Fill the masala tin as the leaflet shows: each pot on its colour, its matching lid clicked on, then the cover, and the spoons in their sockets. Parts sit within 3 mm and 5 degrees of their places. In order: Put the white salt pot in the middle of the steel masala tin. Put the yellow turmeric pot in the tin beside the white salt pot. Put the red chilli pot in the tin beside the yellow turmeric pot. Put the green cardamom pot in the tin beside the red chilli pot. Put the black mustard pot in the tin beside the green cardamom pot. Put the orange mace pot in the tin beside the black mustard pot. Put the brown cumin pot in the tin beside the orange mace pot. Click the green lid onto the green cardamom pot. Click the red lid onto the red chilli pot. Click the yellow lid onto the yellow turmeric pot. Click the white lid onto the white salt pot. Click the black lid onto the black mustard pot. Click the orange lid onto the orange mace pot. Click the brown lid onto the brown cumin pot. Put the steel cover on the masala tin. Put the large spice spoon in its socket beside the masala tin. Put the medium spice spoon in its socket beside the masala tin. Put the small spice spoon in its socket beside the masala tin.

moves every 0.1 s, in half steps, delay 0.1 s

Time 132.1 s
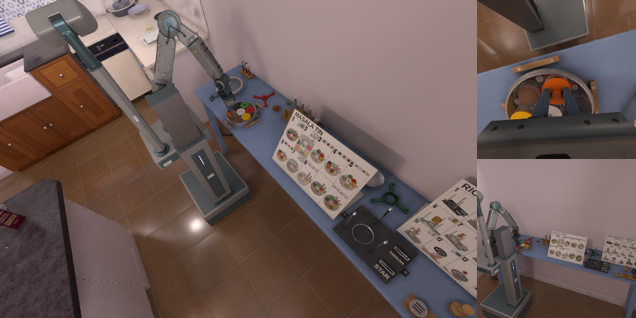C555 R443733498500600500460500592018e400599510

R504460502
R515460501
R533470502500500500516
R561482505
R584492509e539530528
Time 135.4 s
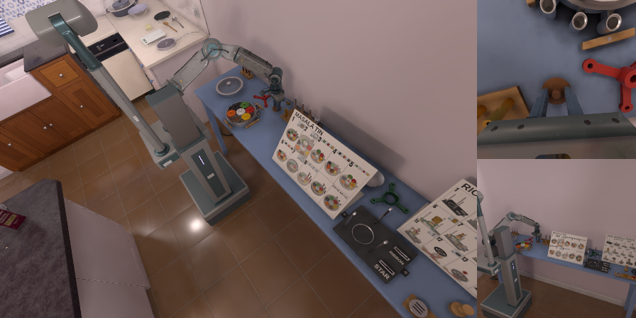C555 R514741503500600500460500592029e438639515

hold
hold
hold
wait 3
R496480498
R490460497e484474505
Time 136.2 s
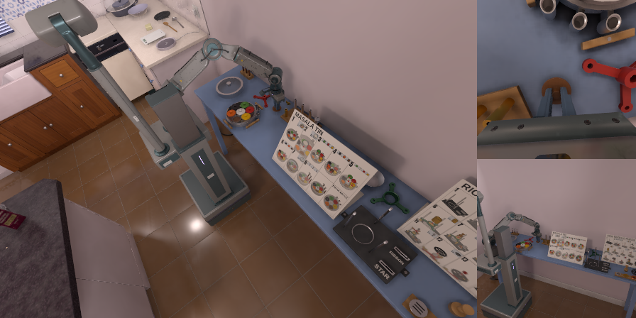C555 R514741503500600500460500592014e438639515

R469446490e469452506
R447440485e456434506
R427440479
R415448477
R407460475
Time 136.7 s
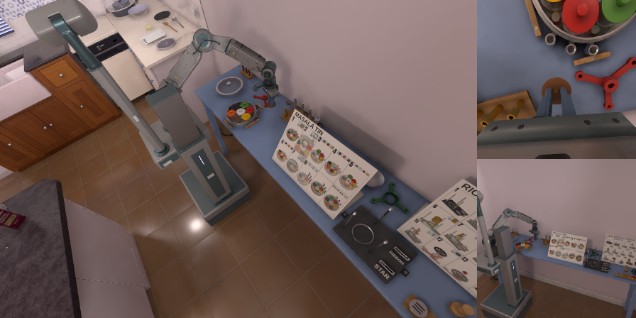C555 R503728500500600500460500592014e429625516

R401472472
R400484471
R398494470
R397502472
R399508473
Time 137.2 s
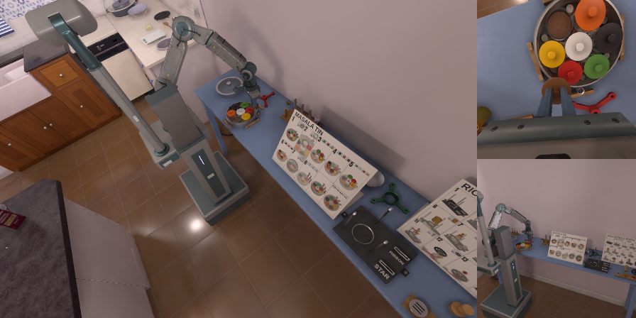C555 R477721493500600500460500592014e412607512

R406516472
R417520476
R437518482
R457514488
R478508495
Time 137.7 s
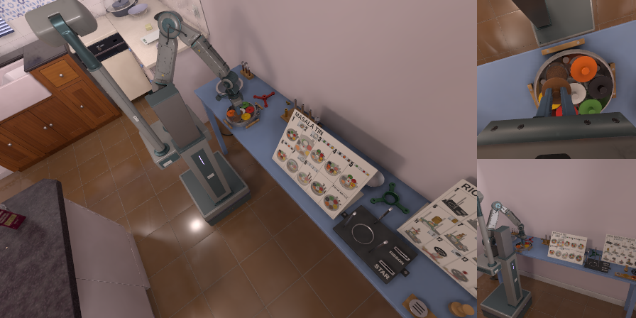C555 R454725486500600500460500592014e402598506

R492502498
hold
hold
R500516500
R498530499
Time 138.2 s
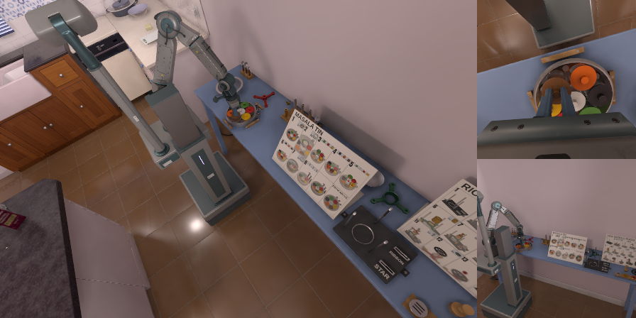C555 R451726485500600500460500591014e402598505

R498536499
R498532499
R499530497
R500528500
R500528500
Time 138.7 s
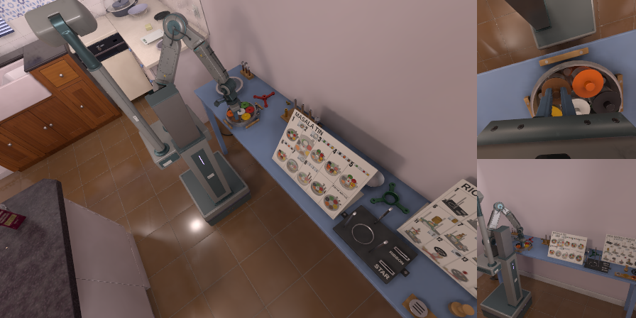C555 R451733485500600500460500592014e408601505

hold
hold
R500514500
R500502500
R500500500
